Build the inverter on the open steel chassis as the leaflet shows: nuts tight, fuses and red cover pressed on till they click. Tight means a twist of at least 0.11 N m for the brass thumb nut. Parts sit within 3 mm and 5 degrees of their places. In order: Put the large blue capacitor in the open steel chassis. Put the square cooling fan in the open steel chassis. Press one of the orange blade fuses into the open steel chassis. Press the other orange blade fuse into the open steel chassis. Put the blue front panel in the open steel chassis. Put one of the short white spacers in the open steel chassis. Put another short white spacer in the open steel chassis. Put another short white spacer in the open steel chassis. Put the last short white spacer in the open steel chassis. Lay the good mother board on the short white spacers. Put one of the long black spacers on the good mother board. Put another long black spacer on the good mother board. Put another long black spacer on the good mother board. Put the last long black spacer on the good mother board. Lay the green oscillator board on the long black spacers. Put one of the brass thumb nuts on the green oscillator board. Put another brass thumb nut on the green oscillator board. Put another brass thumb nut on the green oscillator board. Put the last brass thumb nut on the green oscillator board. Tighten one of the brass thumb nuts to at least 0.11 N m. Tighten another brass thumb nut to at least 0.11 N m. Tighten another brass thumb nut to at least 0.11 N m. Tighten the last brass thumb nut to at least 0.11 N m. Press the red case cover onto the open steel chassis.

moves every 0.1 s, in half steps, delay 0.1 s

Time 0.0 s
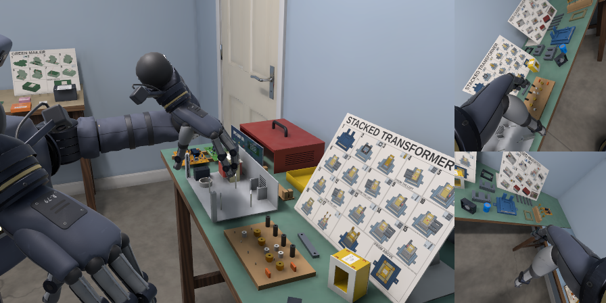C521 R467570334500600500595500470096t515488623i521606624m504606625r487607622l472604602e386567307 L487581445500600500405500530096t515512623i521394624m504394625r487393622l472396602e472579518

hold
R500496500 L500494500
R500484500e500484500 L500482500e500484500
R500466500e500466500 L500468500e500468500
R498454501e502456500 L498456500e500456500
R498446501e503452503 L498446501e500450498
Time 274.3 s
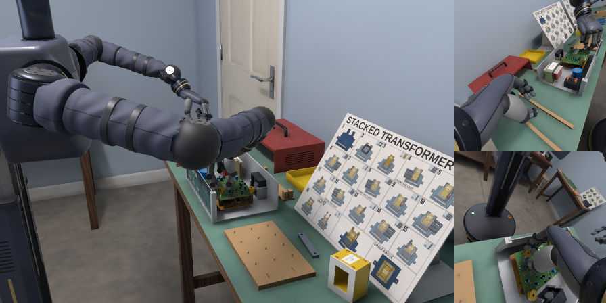C521 R495619501500600500410500543009t514533624i524559625m506556625r490543555l478542551e485560424 L471606598502592460405514527022t514472624i524435625m506435625r490459566l478461560e373543638

Rt501511497i499495498m500495498
Rt501512496
Rt501513496i499494498m500494497
hold
R500496500
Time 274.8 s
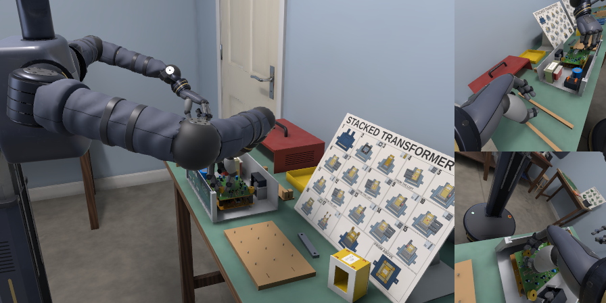C521 R495620501500600500410500543009t514533624i524558625m506556625r490543555l478542551e485560424 L471606598502592460405514527022t514472624i524435625m506435625r490459566l478461560e373543638

R500490498
R498490500
hold
R500498500
hold
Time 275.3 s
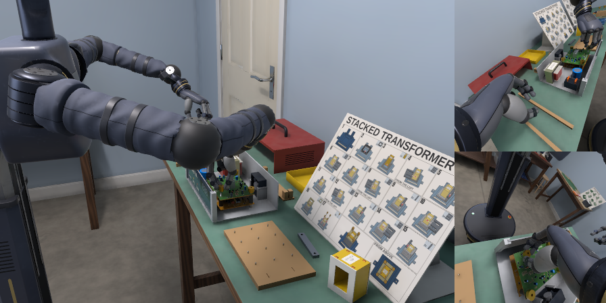C521 R494618501500600500410500543009t514533624i524558625m506556625r490543555l478542551e485559424 L471606598502592460405514527022t514472624i524435625m506435625r490459566l478461560e373543638

hold
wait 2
R499502498504500499500
R497504495509500498500
R497506495509500498500e494500482
R497508495506500499500
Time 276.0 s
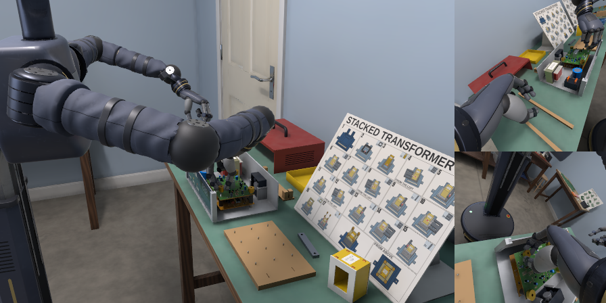C521 R494619500501600504410499543009t514533624i524558625m506556625r490543555l478542551e484560422 L471606598502592460405514527022t514472624i524435625m506435625r490459566l478461560e373543638

R499508498504500501500
R500508500
R500506500
R500502500
hold
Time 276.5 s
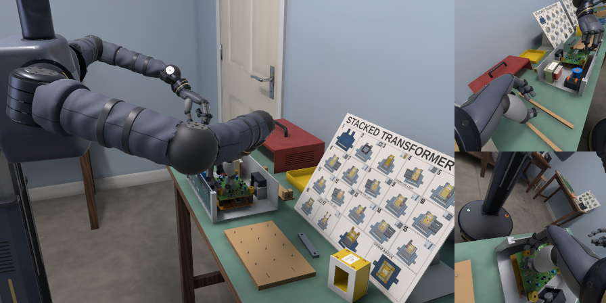C521 R494620500501600506410498543009t514533624i524558625m506556625r490543555l478542551e484561421 L471606598502592460405514527022t514472624i524435625m506435625r490459566l478461560e373543638

hold
R500504500
R500506500
R500506500
R500502498500506498500
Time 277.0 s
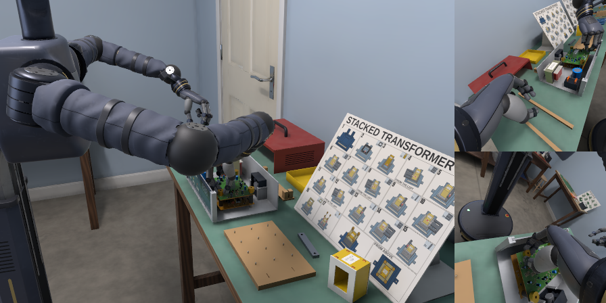C521 R494621500501600506410498543009t514534624i524559625m506556625r490543555l478542551e484561421 L471606598502592460405514527022t514472624i524435625m506435625r490459566l478461560e373543638

R500500500500538498500
R500500500500574500500t502512496e476496437
R500500500500590500500
R500500500500592500500
R500500502502584500500e474482444
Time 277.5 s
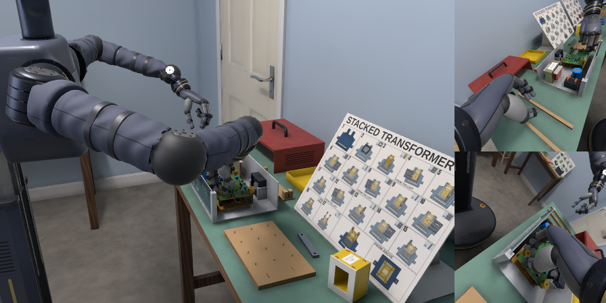C521 R494621500504600504446499584009t515534624i524559625m506556625r490543555l478542551e479560410 L471606598502592460405514527022t514472624i524435625m506435625r490459566l478461560e373543638

R500500502502576500500
R500500502500574500500t502510497i499495498m500496498
R500500502500572500500t502509498m500497499e480520479
R499500504502572500500t502511496m499496498e473560485
R500500502500580500500t502514496i499495498m499495498e470586497
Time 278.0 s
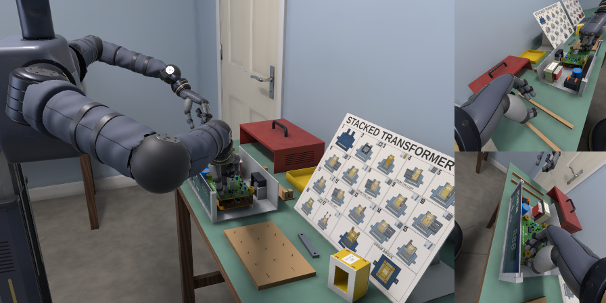C521 R494621500506600500515499599009t514532624i524557624m507555625r490543555l478542551e473559400 L471606598502592460405514527022t514472624i524435625m506435625r490459566l478461560e373543638

R500500502500584500500
R501498502500558498500
R501498504500524498500t503513496
hold
hold
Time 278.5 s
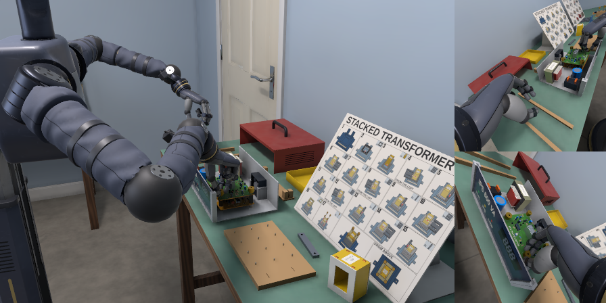C521 R494621500506600498560498580009t514532624i524557624m506555625r490543555l478542551e469573401 L471606598502592460405514527022t514472624i524435625m506435625r490459566l478461560e373543638

R501500502498496500500t503511497i499497499m500497499
Rt501504499i500499500m500499500
Rt500499500i500501500m500501500
R500500502500498502500t500498500i500502500m500502500
Rt500498500i500503500m500504500
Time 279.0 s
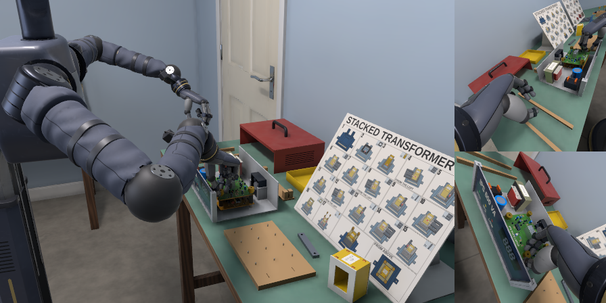C521 R494621501507600498558498581012t513530624i524558624m506556625r490543555l478542551e469572401 L471606598502592460405514527022t514472624i524435625m506435625r490459566l478461560e373543638

Rt500497500i500504500m500504500
Ri500502500
Ri500501500m500502500
Rt501501500i500502501m500505500r500499502l500499501 L500498498t501498500
R500496498500494500500i500503501r500498506l501498505 L507490487504498501500t501499500
R500492500500486500500t501502500r500498504l501497505 L515482471506496501500
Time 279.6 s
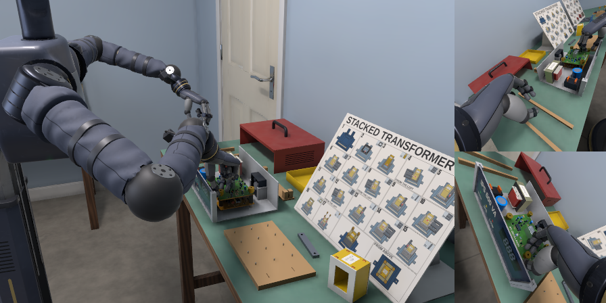C521 R494621501506600498558498582020t513527624i524562625m506562625r490543556l478542551e469572401 L471606598502592460405514527022t515472624i524435625m506435625r490459566l478461560e373543638

R500494498500478500500t501501500r500499507l501499506 L528492443510492502500
R500498498500470502500r500499505 L540504419514488503500
R502500499500464502500r500499504 L547508408516486504500e587492498
R502500500500458502500r500500502l500500502 L549510407518486504500e598510493
R500498500500456502500i500501500r500500501e504488499 L550512403518484504500e611520482
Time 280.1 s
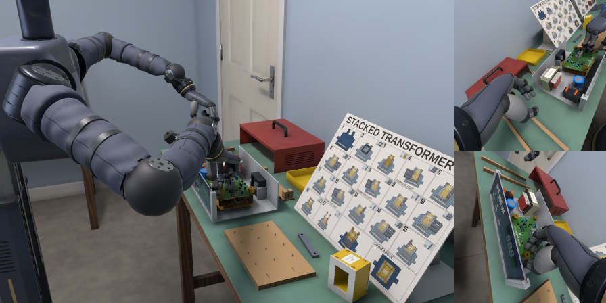C521 R494620501506600499537499593021t515529624i524564625m506565625r490540565l479540558e470568399 L479605581502595470402509520021t515471624i524435625m506435625r490459566l478461560e387541638

R500498500500452502500e504496501 L556510396518482502500e632518466
R500500500500446502500 L560510387520482503500e649514443
R500500498498444501500 L561512381520482503500e655512422
R500498498498444501500 L561516383520482503500e649510400
R498498500500444502500 L555526392520482503500e631514390
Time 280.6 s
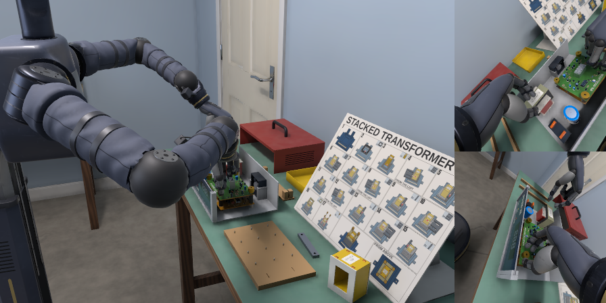C521 R494620501504600500490501599021t515529624i524565625m506565625r490540566l479539560e472566402 L494609552501599488400502506021t515471624i524435625m506435625r490459566l478461560e424545625

R498498501500442502500 L544534410516486504500e601514397
R500498502500444502500 L527540447510492502500e555522435
R500498502498444501500 L511540482e519524474
R498498501498444501500 L500524500
R498498501498446501500
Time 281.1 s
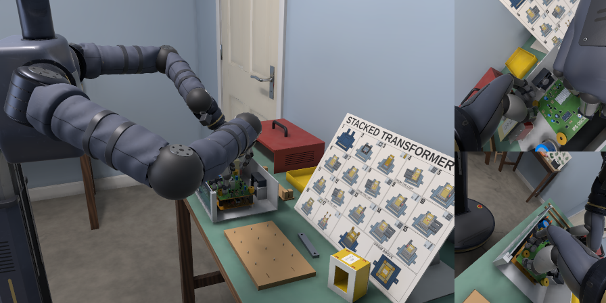C521 R494620500502600501440501580021t515529624i524565625m506565625r490540566l479539560e478567411 L504618533499600500400499496021t515471624i524435625m506435625r490459566l478461560e446550604

R500498500498452501500 L498500501
R500500498500460502500
R500500500500472502500
R500500502498484501500
R498500500498492500500
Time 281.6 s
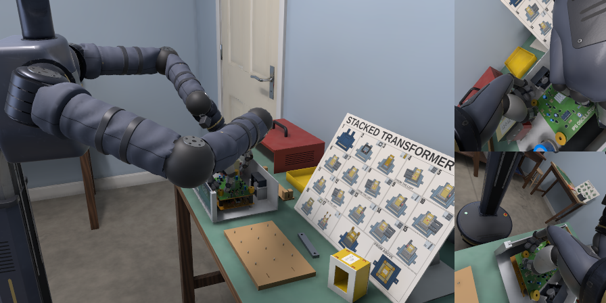C521 R494619501500600501413500549021t515529624i524565625m506565625r490540566l479539560e482567422 L504619533500600500400500496021t515471624i524435625m506435625r490459566l478461560e446550604

L500500500
hold
hold
hold
Rt500501500m500499500 Lt500499500
